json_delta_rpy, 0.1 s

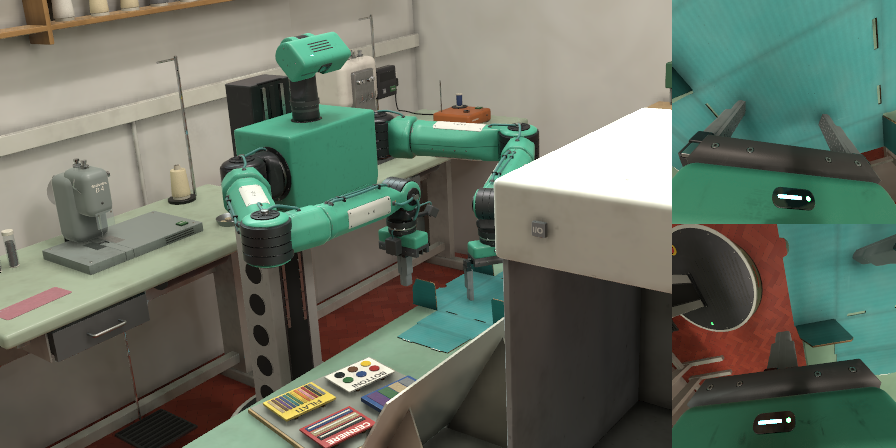R 440 -116 856, 0 2 -100, 100 -4 0, 0. L 598 11 816, 1 0 -100, -59 -81 0, 110. Base. Camera 1627 -1588 1650, -65 69 -32, 74 66 -8

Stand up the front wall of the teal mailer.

{"right": {"position": {"x": 10.2, "y": -0.2, "z": 3.1}}, "left": {"position": {"x": 0.2, "y": 0.9, "z": -3.4}}}
